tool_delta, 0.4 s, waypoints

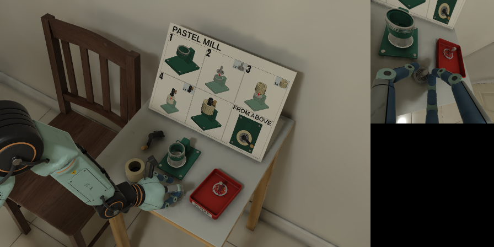R -21 1078 610, 66 62 44, 55 0 -83, 19, tips 0 -38 146, 6 3 148, -7 3 148. Base. Camera 1128, 0 79 62, 100 0 0

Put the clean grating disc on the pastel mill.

R487496513500500500481t500508500i497499499m503499499
